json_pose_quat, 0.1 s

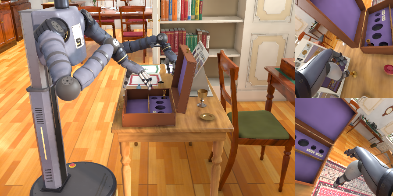R 448 -159 237, 2 -2 -100, 100 0 2, 96, tips 15 -12 123, 21 106 124, 4 106 125, -13 107 122, -28 104 102. L 582 362 139, 0 0 -100, -74 67 0, 23, tips 15 -28 125, 24 -66 126, 6 -66 125, -10 -40 66, -22 -39 59. Base. Camera 673 -1489 742, -12 91 -39, 99 13 -2
{"right": {"position": [0.448, -0.159, 0.237], "rotation": [0.012, 0.706, 0.708, 0.001], "gripper": 0.096, "thumb": [0.015, -0.012, 0.123], "index": [0.021, 0.106, 0.124], "middle": [0.004, 0.106, 0.125], "ring": [-0.013, 0.107, 0.122], "little": [-0.028, 0.104, 0.102]}, "left": {"position": [0.582, 0.362, 0.139], "rotation": [0.001, 0.408, -0.913, 0.000], "gripper": 0.023, "thumb": [0.015, -0.028, 0.125], "index": [0.024, -0.066, 0.126], "middle": [0.006, -0.066, 0.125], "ring": [-0.010, -0.040, 0.066], "little": [-0.022, -0.039, 0.059]}, "base": [0.000, 0.000, 0.000]}

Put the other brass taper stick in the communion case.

{"right": {"position": [0.448, -0.160, 0.237]}, "left": {"position": [0.595, 0.380, 0.122], "rotation": [-0.001, 0.408, -0.913, -0.001], "middle": [0.006, -0.065, 0.125], "little": [-0.021, -0.039, 0.059]}}
